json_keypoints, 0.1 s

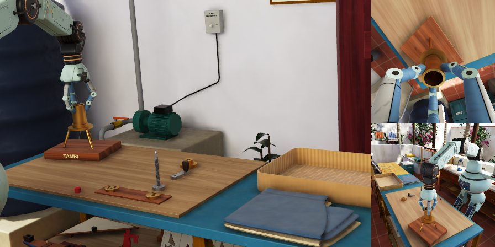R 625 244 855, -1 -1 -100, -56 83 0, 38, tips 0 -26 146, 24 12 146, -24 14 146. Base. Camera -817 -1232 1244, 79 57 -23, 57 -82 -8
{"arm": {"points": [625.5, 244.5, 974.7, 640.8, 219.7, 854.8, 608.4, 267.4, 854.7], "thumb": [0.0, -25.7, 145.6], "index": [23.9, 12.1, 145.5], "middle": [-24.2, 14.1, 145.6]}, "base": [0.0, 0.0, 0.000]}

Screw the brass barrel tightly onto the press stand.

{"arm": {"points": [624.8, 245.2, 972.7, 627.6, 223.5, 852.8, 621.6, 265.7, 852.6], "thumb": [0.0, 7.8, 126.3], "index": [-14.3, -8.2, 116.3], "middle": [14.8, -9.1, 116.3]}, "base": [-0.1, -0.1, 0.000]}
